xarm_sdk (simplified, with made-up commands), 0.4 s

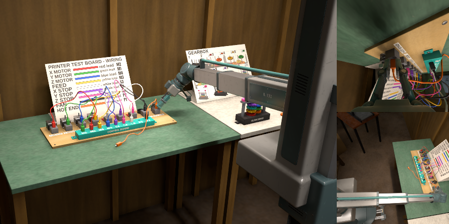R 952 62 862, 29 54 -79, -87 50 2, 13. Base. Camera -798 1046 1691, 79 -47 -40, -49 -87 4
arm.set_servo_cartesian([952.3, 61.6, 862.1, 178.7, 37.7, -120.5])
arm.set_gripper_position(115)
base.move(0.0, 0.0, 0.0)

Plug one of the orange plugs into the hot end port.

arm.set_servo_cartesian([952.3, 61.5, 863.1, 178.4, 38.2, -120.7])
arm.set_gripper_position(248)
base.move(-0.1, 0.0, 0.0)
